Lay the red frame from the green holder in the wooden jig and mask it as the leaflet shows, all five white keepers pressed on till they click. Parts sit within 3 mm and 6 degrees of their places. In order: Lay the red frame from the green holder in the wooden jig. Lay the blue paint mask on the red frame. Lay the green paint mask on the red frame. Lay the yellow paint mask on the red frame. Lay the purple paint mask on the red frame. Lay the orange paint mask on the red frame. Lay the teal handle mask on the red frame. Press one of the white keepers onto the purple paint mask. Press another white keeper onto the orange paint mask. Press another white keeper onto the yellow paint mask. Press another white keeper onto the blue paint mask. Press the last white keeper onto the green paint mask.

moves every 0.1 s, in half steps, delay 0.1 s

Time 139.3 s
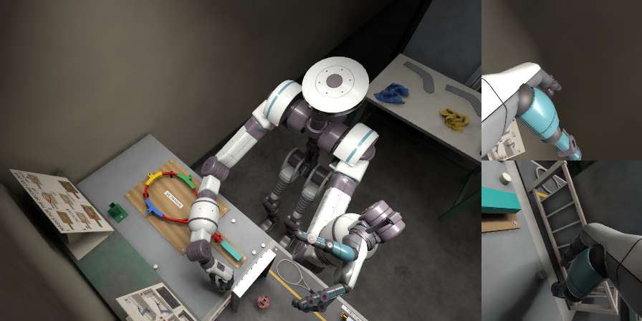C556 R501884328492591458598500479022t522529653i523587655m509554593e487844461 L548676294401484496501469595119t521514652i530370654m506370654e586789339

R502536499
R504548501
R503546503499498502500
R501540504
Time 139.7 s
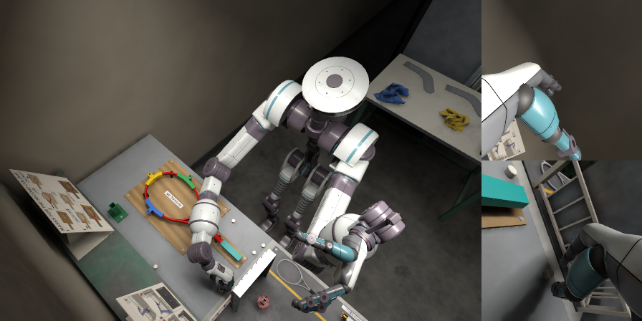C556 R501892328492590458598500480022t522529653i523587655m509554593e489846462 L548676294401485496501469595119t521514652i530370654m506370654e586789339

R501530502500500500500
R500522500
R500514500
hold
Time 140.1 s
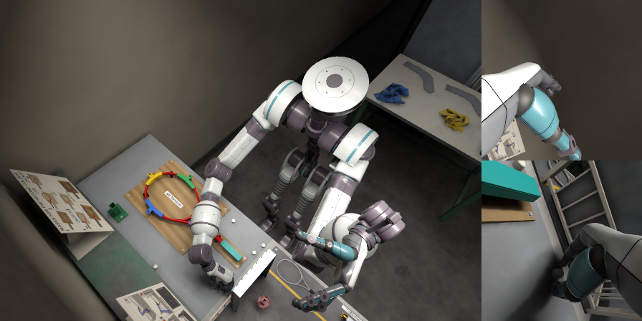C556 R501898328492590458598500480022t522529653i523587655m509554593e491848462 L548676294401485496501469595119t521514652i530370654m506370654e586789339

R500502500
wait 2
Rt500502500i500497500
Rt500506500i501494500
Rt500509500i501491500
Rt500511500i501489500
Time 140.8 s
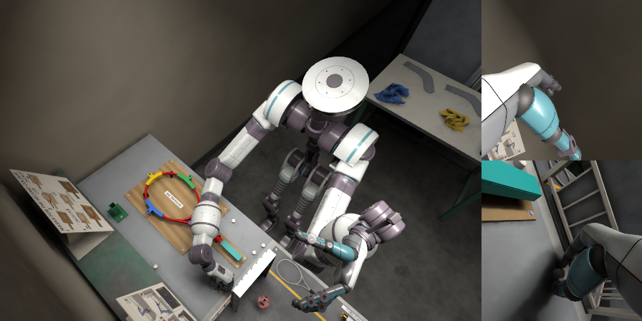C556 R501898328491590458598500480016t522532653i523584655m509554593e491848462 L548676294401484496501469595119t521514652i530370654m506370654e586789339

Rt500509500i501494500
Rt500504500i501494500
Rt500502499i501494499
Rt501510496i502486495m500500497
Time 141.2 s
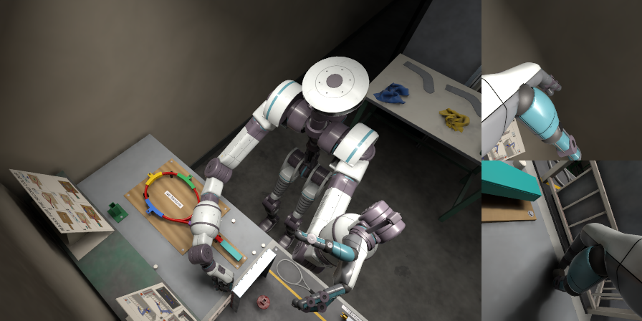C556 R502898328492590458598500480005t522540654i524577656m509554593e491848462 L548676294401484496501469595119t521514652i530370654m506370654e586789339

R498498501t502518494i503481493m500499496
R497470505t501514496i502487496m500499496
R495438510500504500500t501511497i501491497m500500496e473482514
R480418533500510500500m500500496
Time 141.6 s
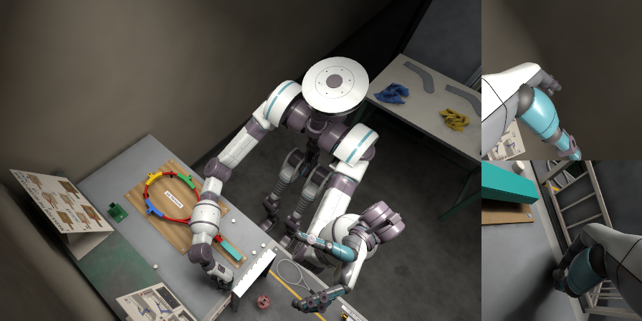C556 R501894329491590458598500480004t521540653i524574655m509553589e490848463 L548676294401485496501469595119t521514652i530370654m506370654e586789339

R466420562500518500500t502512496i502489496m500500496
R454434584500524500500t502515496i502486496m500500496
R446450593499526498500t503517495i503484495m500500496
R441464598499528498500t503519494i503482494m500500496
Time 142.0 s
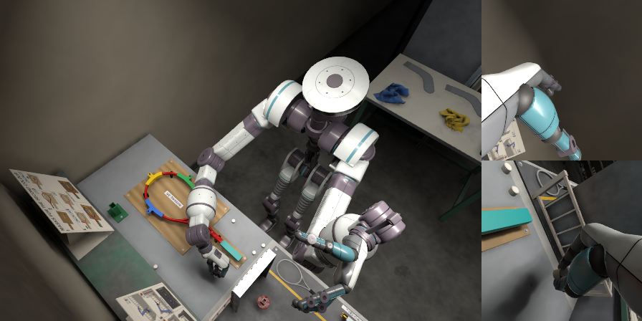C556 R494878343484590460594501465003t521540653i524575655m509554584e481845477 L548676294401484496501469595119t521514652i530370654m506370654e586789339

R440474601499530498500t503521493i503479492m500501497
R440482601500532500500t503520493m500501498
R440488601500534500500m500501498
R441494603500534500500m500501498
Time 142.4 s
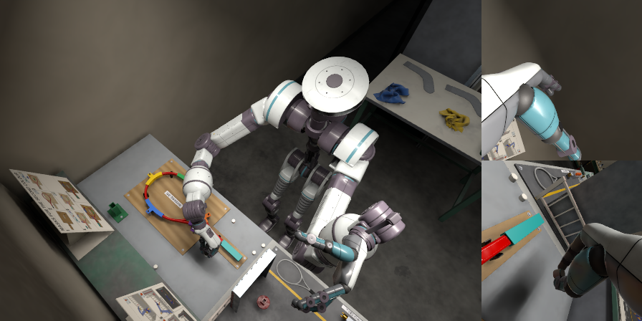C556 R481873366476590464583500445003t521541653i524574655m509555580e475846502 L548676294401484496501469595119t521514652i530370654m506370654e586789339

R441500603499536498500
R440508601500538500500
R443516596502538499500
R454522578502536499500
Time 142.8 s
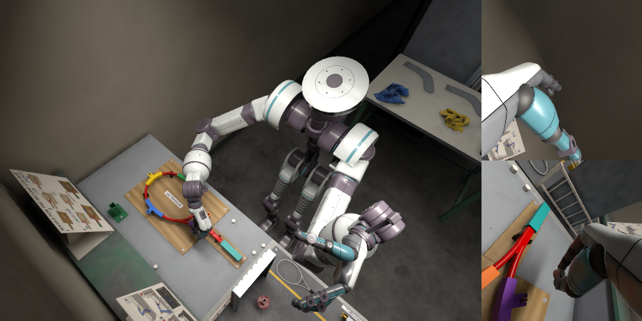C556 R468873388467590472565500424004t521541652i524574655m509555578e473844527 L548676294401484496501469595119t521514652i530370654m506370654e586789339

R466524556500532500500
R483516528501518502500
R494506508501506502500
Rt504520494
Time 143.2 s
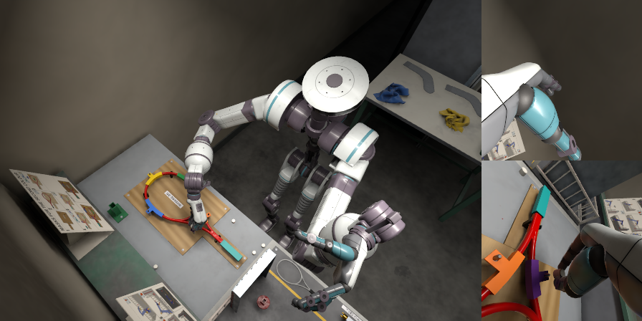C556 R462877399463590478550500414004t521541652i524574655m509555578e476843541 L548676294401484496501469595119t521514652i530370654m506370654e586789339

R500502500t504514496i502486495
Rt503508498i501492498m500501500
hold
R500506500t500508498i501491498
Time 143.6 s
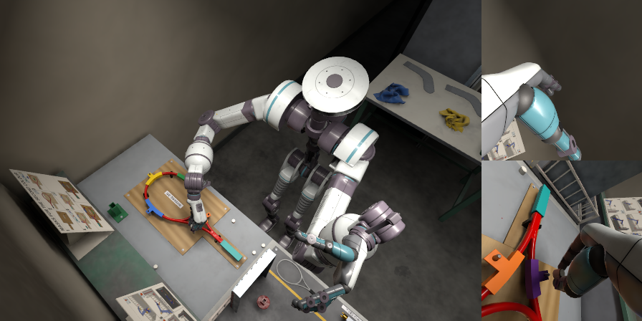C556 R462877399463590479550500413005t522540653i524575655m509556578e476843542 L548676294401485496501469595119t521514652i530370654m506370654e586789339

R501516502i502490497
R502524501
R502526499
R500526500
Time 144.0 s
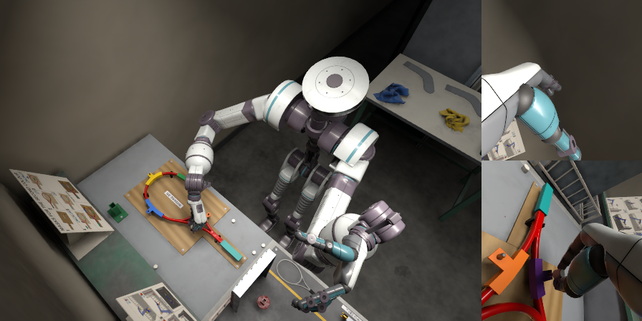C556 R462880399462590479550500413005t521540653i524574655m509556578e477844542 L548676294401485496501469595119t521514652i530370654m506370654e586789339

R501522502
R501520502
R500518500t501511497i501489496
R500518500t502513496i502486495
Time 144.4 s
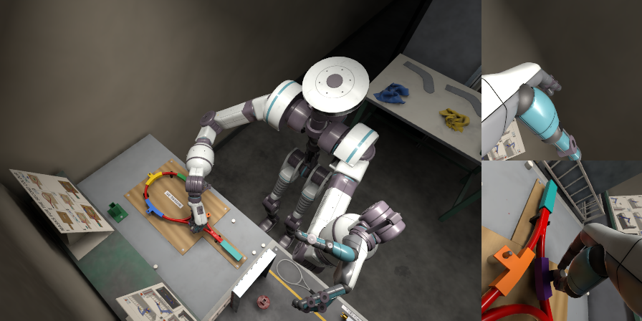C556 R462885399462590478550500413005t521540653i524574655m509556578e478845542 L548676294401484496501469595119t521514652i530370654m506370654e586789339

R501520502t502516495i502485495
R499518502t503517495i503482494
Rt504519494i503480493
Rt505520494i504479493
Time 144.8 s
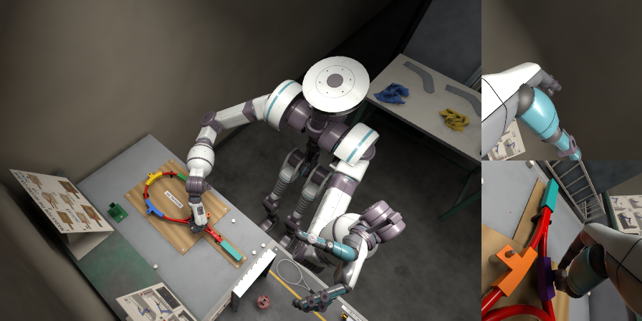C556 R463886399462590478550500413004t519541652i524574654m509556578e479846542 L548676294401484496501469595119t521514652i530370654m506370654e586789339

hold
hold
R498502501t502510497i501489496
R500490500t499500500i499500500
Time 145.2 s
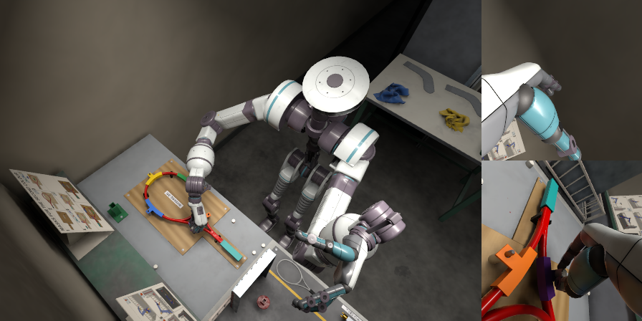C556 R462886399462590478550500413004t519541652i525574655m509556578e479846542 L548676294401484496501469595119t521514652i530370654m506370654e586789339

R500490500t500499500i499500500
R500490500i500501500
Rt500500499
R501494502t500499499i500500499
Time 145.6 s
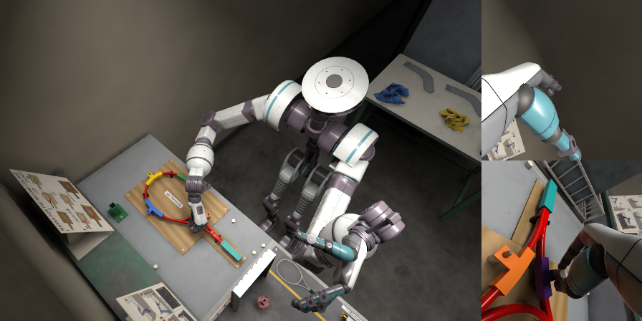C556 R462884399462590478550500413007t519539653i524577655m509556578e478845542 L548676294401484496501469595119t521514652i530370654m506370654e586789339

R505476503t500495500i499504499m500500501
R514454504499498498500t501491501i498510500m500500502
R544450516501492498500i498511500m500499505
R578464531503488497500t502495500i499506500m500498509
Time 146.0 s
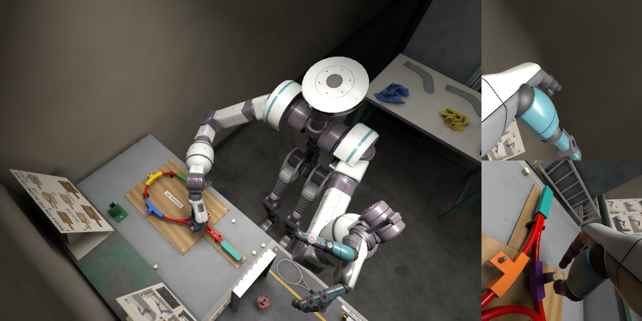C556 R465878400463590478551500414017t520533653i523584655m509556580e477843543 L548676294401484496501469595119t521514652i530370654m506370654e586789339

R599480540503484497500m500500507
R604494540503484495500t501499500m499500507
R605506540503482495500m500499505
R604518540503480495500m500499504
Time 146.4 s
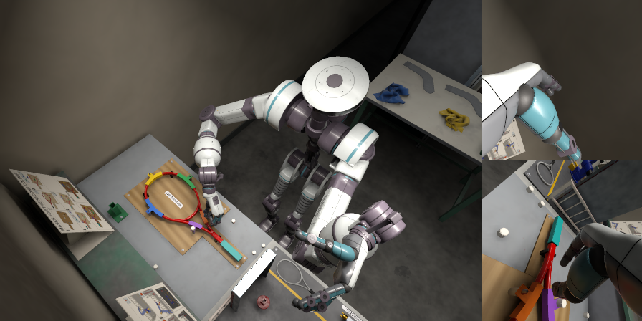C556 R486874408468591475561500420022t521529653i522587654m509555589e477841549 L548676294401484496501469595119t521514652i530370654m506370654e586789339

R599526540503480495500e520510525
R594534537505480494500m500500501
R575540528505482494500
R549538519503486497500m500500501
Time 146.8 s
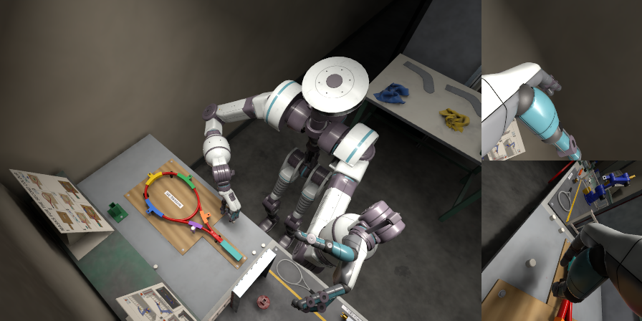C556 R508880415474593473572500430021t521529653i522587654m509554592e481843554 L548676294401484496501469595119t521514652i530370654m506370654e586789339

R526524509501492498500
hold
R500502500
hold
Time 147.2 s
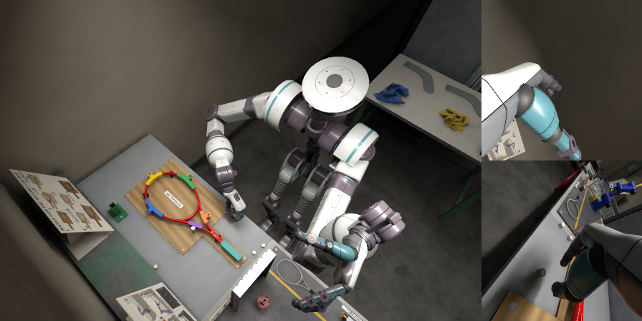C556 R512884417476593473575500434021t521529653i522587654m509554593e483844556 L548676294401484496501469595119t521514652i530370654m506370654e586789339

hold
hold
R504518501
R509536502
R511546501502498499500
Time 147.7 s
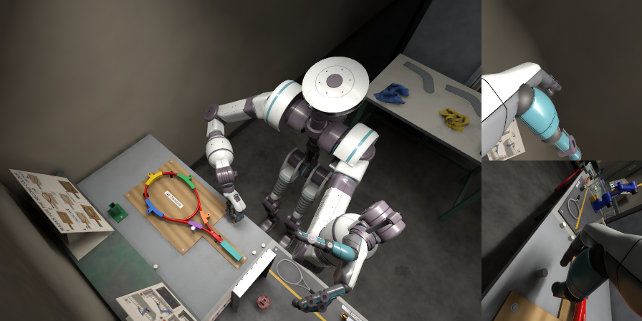C556 R513886417477593473575499434021t521529653i522587654m509554593e483844556 L548676294401484496501469595119t521514652i530370654m506370654e586789339

R508546500
R506540500
R504532501
R502520501
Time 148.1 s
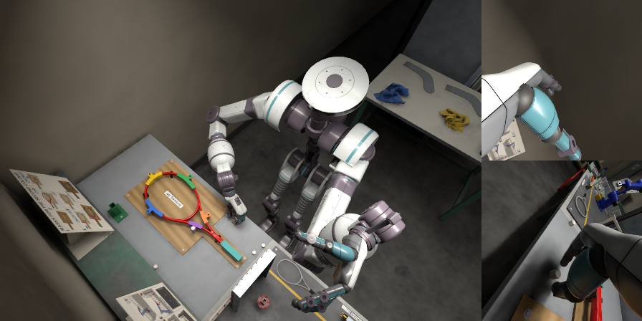C556 R515896417477594473575500434021t521529653i522587654m509554593e486847556 L548676294401485496501469595119t521514652i530370654m506370654e586789339

R501512502
R498506501
hold
hold
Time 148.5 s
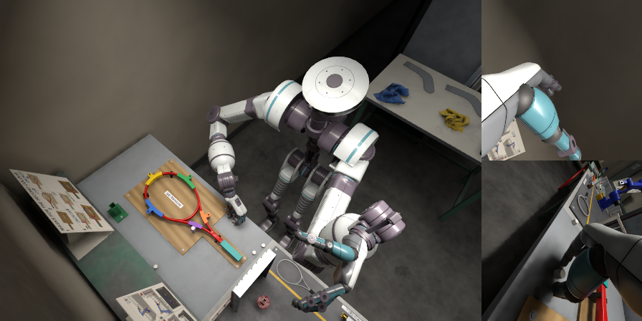C556 R515898417477594473575500434021t521529653i522587654m509554593e487848556 L548676294401484496501469595119t521514652i530370654m506370654e586789339

hold
Rt500503500i500498500
Rt500506500i500494500
Rt500509500i501491500
Rt500510500i501490500
Rt500501500i500498500
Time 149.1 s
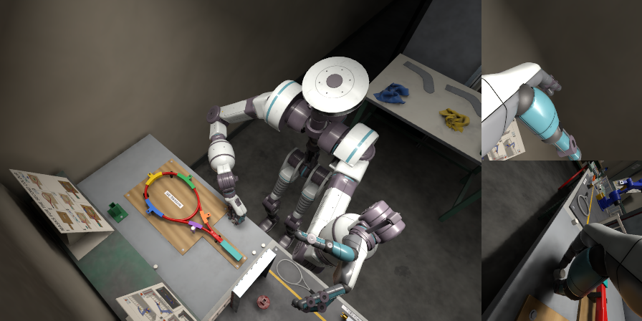C556 R515898417477594473575500434011t521536653i523581655m509554593e487848556 L548676294401484496501469595119t521514652i530370654m506370654e586789339

Rt501504499i501495499m500500499
Rt501511497i502488497m500500496
Rt501512497i502487497
Rt501511497m500500496
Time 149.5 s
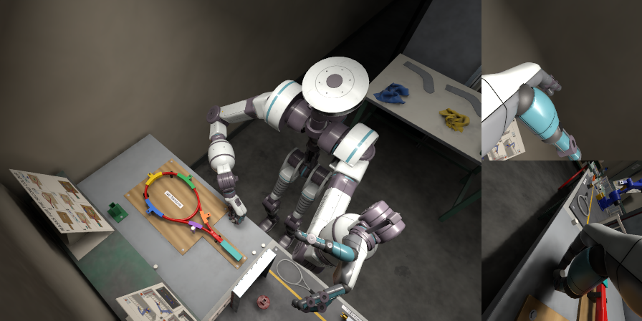C556 R515898417477594473575500434005t522540652i524576654m509554591e487848556 L548676294401485496501469595119t521514652i530370654m506370654e586789339

Rt502512497i502489497m500500496
R498488501t502513496i502488496m500500496
R496462499500502500500t502514496m500500496
R481438499500506500500i502487496m500500496
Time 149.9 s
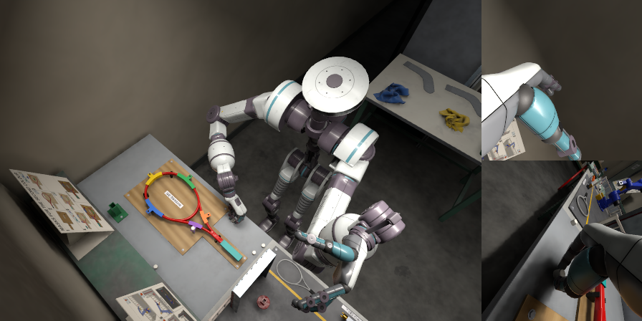C556 R514896417477594473575500434004t521541652i524575654m509554585e486847557 L548676294401485496501469595119t521514652i530370654m506370654e586789339

R461428501500510500500t502514496m500500496
R438432503500516500500t502515495i502485495m500500496e478468511
R420440505500522500500t502517495i502484494m500501497e479468514
R410456506500526500500t503519494i503482493e482468518
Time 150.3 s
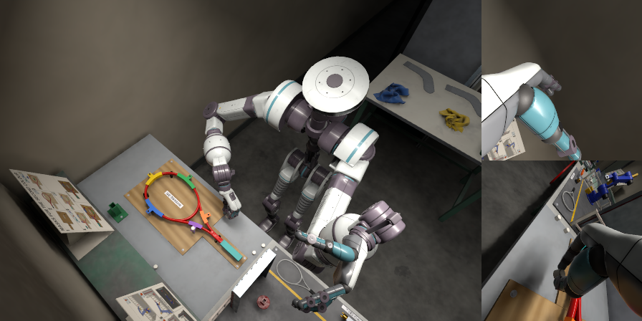C556 R504881418474593475569500427003t521541652i524575654m509554580e482842558 L548676294401484496501469595119t521514652i530370654m506370654e586789339

R404470507500530500500t503520494i503481493m500501499
R414484504500530500500
R432504503500526500500
R457512502501520502500
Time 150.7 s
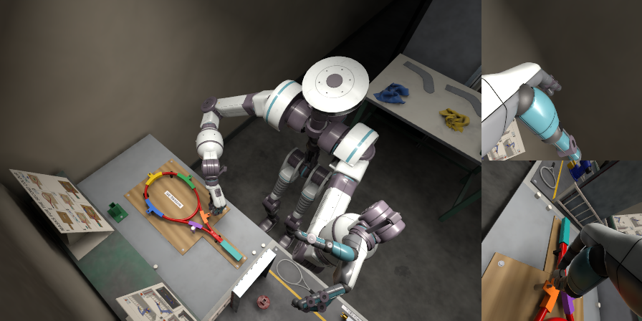C556 R487875420471594481554500416004t521541652i524574654m509555579e479836561 L548676294401484496501469595119t521514652i530370654m506370654e586789339

hold
R498500501
hold
hold
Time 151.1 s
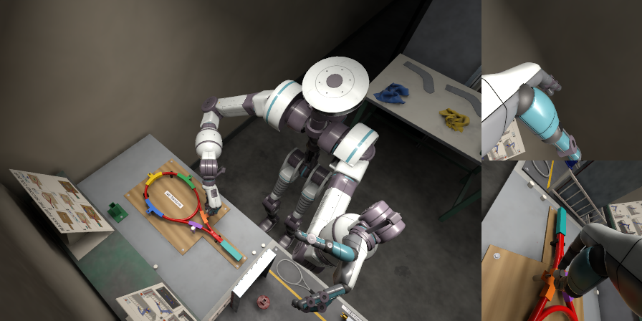C556 R481877420469594484546500411004t521541653i524574654m509556579e479836562 L548676294401484496501469595119t521514652i530370654m506370654e586789339

R500508500
R500518500
R500526500
R500526500
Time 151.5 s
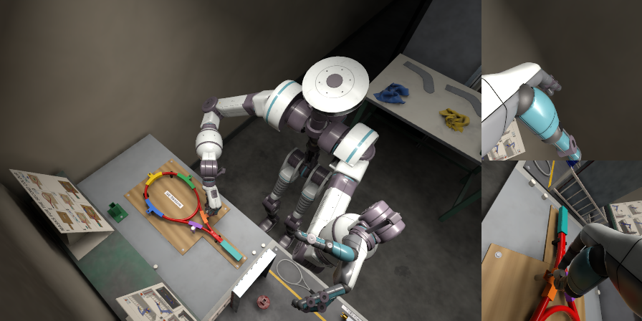C556 R481879420469594484546500411004t521541653i524574654m509556579e480836562 L548676294401485496501469595119t521514652i530370654m506370654e586789339

R502524499
R502520499
R500520500
R498518501
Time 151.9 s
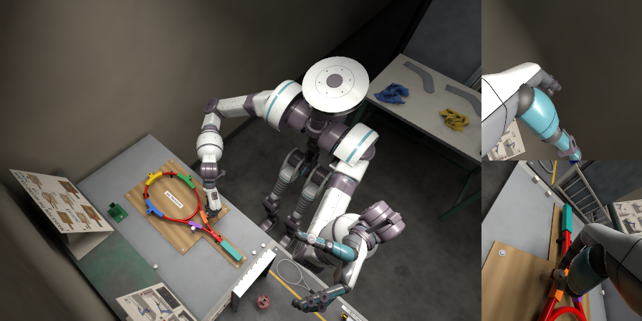C556 R481884420469594484546500411004t521541653i524574654m509556579e482838562 L548676294401485496501469595119t521514652i530370654m506370654e586789339

R500518500
R500522500
R498520501
R498514501
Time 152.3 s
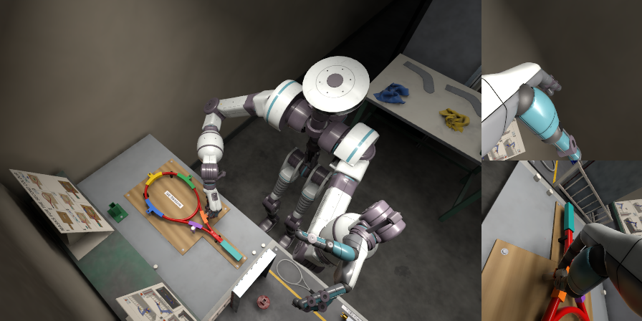C556 R481886420468593483546500411004t519541652i524574654m509556579e482839563 L548676294401484496501469595119t521514652i530370654m506370654e586789339

hold
hold
R498498501t502510497i501490497
R498486499t501500500i500499500
R498486499t500499500i500500499
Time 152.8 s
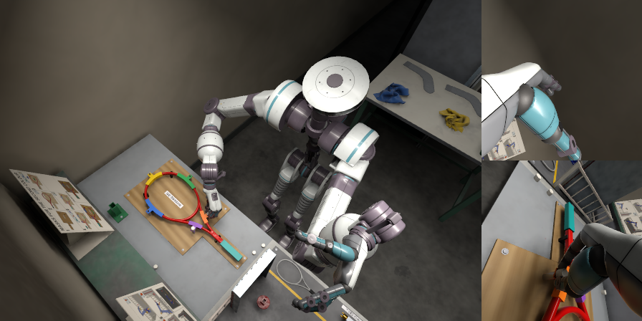C556 R481886420469594484546500411004t520541652i524575654m509556579e482839563 L548676294401485496501469595119t521514652i530370654m506370654e586789339

Ri500501500
Rt499500500
R501494502t499499500i500501500
R504474499t500495500i500504500m500500501
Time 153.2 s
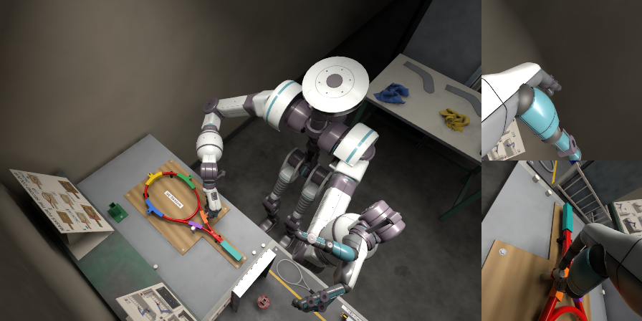C556 R481884420469594484546500411007t520538653i524577654m509556579e482838562 L548676294401484496501469595119t521514652i530370654m506370654e586789339

R510454491499498498500t501491500i499510500m500501504
R538450472500494500500i498510500m500500507
R566458454500492500500i499506500m500500507
R583470440500490500500t501498500m499500507
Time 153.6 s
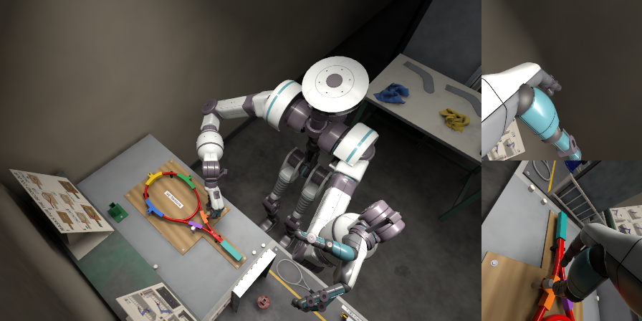C556 R487876416469593483549500413020t520530653i522587654m509556584e480838559 L548676294401485496501469595119t521514652i530370654m506370654e586789339

R589480432500488500500m499499506
R590492432498486501500m500499505
R591498434498486501500e525554407
R590504436500486500500m500500502e529552408
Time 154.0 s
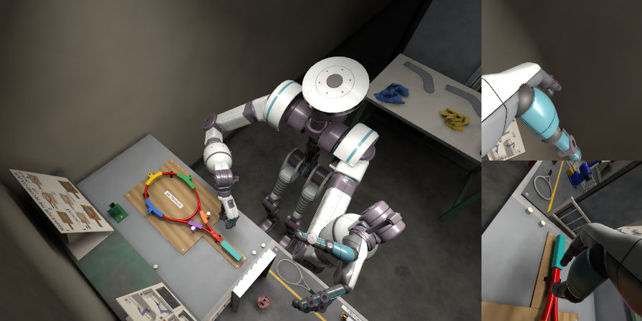C556 R505872402470593479557500418021t521529653i523588654m509554592e481849541 L548676294401485496501469595119t521514652i530370654m506370654e586789339

R590508436500484500500e532544409
R589514434498484501500e533538413
R589520434498484501500e535536419
R586530439498484501500
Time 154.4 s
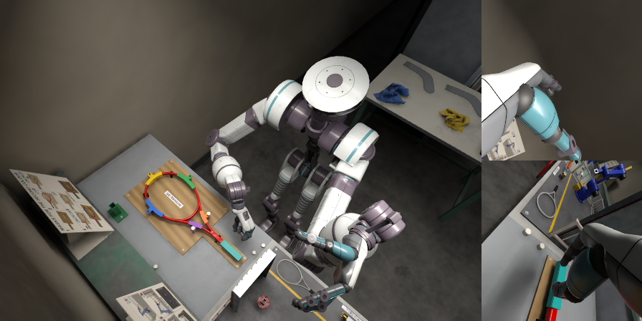C556 R524874387472593476566500425021t521529653i523588654m508554593e488859520 L548676294401484496501469595119t521514652i530370654m506370654e586789339

R577536444498482501500
R562538457498484501500
R543536471498488501500
R521522486
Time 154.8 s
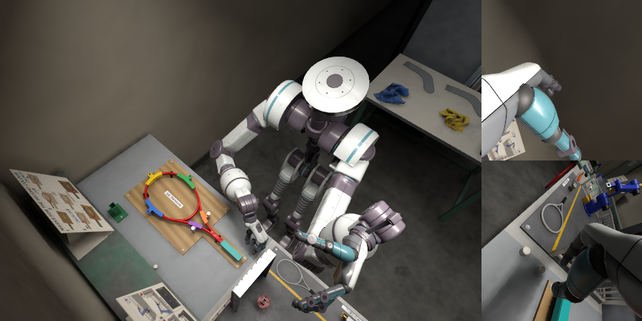C556 R538881376474593472573500432021t521529653i523588654m508554593e494865506 L548676294401484496501469595119t521514652i530370654m506370654e586789339

R505508496499498498500
hold
hold
R500518500
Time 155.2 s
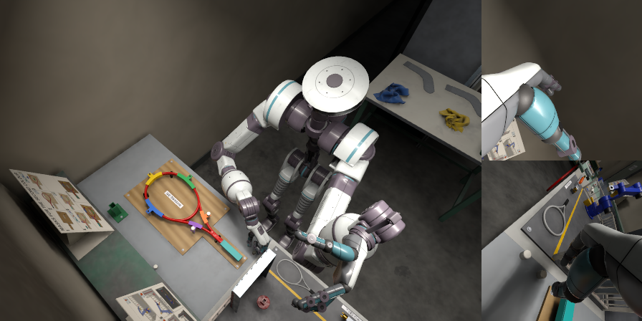C556 R541884374475593471575499434021t521529653i523588654m508554593e496866504 L548676294401485496501469595119t521514652i530370654m506370654e586789339

R504534499
R506546500
R507546502
R504540501
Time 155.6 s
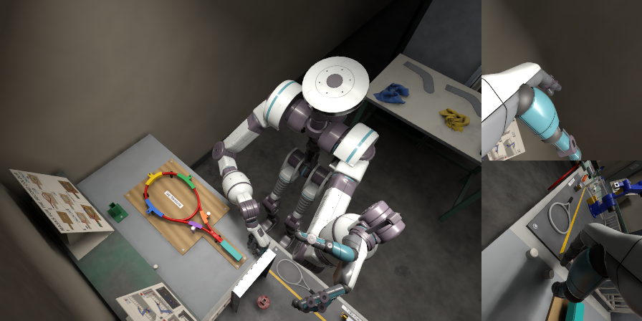C556 R542892374476593472575499434021t521529653i523588654m508554593e498867506 L548676294401485496501469595119t521514652i530370654m506370654e586789339

R501532502
R500522500
R500514500
hold
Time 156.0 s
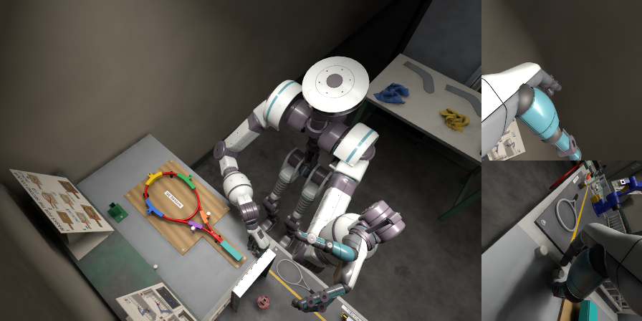C556 R542897374476593471575499434021t521529653i523588654m508554593e499868508 L548676294401485496501469595119t521514652i530370654m506370654e586789339

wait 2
Rt501503500i500498500
Rt500506500i500495500
Rt500509500i500492500
Rt500510500i501490500
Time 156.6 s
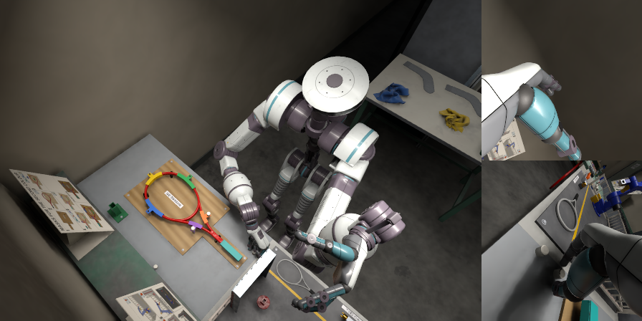C556 R542898374476593471575499434018t521532653i523586654m508554593e499868509 L548676294401484496501469595119t521514652i530370654m506370654e586789339

Rt500509500i501490500
Rt500503499i500497499m500500499
Rt501509497i501490497m500500496
Rt502518494i503483494
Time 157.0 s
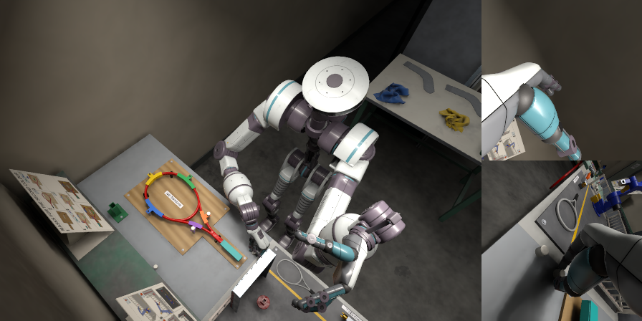C556 R542898374476593471575499434005t521540653i523577655m508554593e499868509 L548676294401484496501469595119t521514652i530370654m506370654e586789339

R499484502t502519494i503482494m500500496
R495454504t502516495i503485495m500500496
R475432514500506500500m500500496e482488501
R449426532500512500500t502517495i502483495m500500496
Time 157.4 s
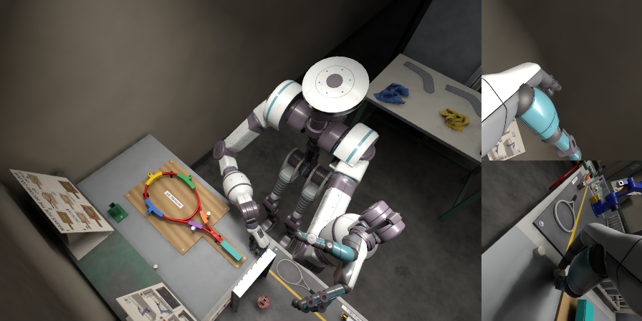C556 R542894375476593471575499434003t521542652i524576654m508555588e498867508 L548676294401484496501469595119t521514652i530370654m506370654e586789339

R429434550500516500500t502519494i502481494m500500496
R414444556500520500500m500500496
R407460561502522499500i503480493m500500496
R404470564502524499500
